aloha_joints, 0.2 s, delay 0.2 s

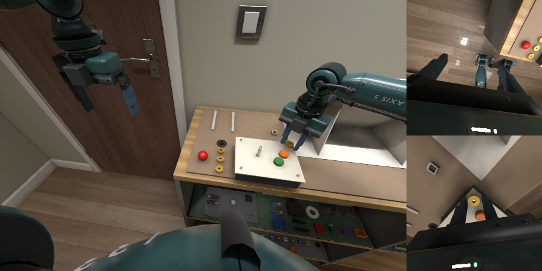R joints 94 43 -96 94 -87 87 -93, 494 -205 71, 0 0 -100, -59 -81 0, 32. L joints -23 131 33 111 126 -80 38, 394 288 217, 0 0 -100, 0 -100 0, 110. Torso joints 303. Base. Camera 110 13 435, 71 12 -69, 16 -99 0
[-0.405, 2.279, 0.573, 1.938, 2.194, -1.399, 0.656, 1.00, 1.643, 0.745, -1.668, 1.639, -1.519, 1.524, -1.619, 0.29, 0.303, 0.000, 0.000, 0.000]

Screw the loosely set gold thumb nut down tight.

[-0.405, 2.279, 0.573, 1.938, 2.194, -1.399, 0.656, 1.00, 1.643, 0.745, -1.668, 1.639, -1.519, 1.523, -1.612, 0.13, 0.303, 0.000, 0.000, 0.000]
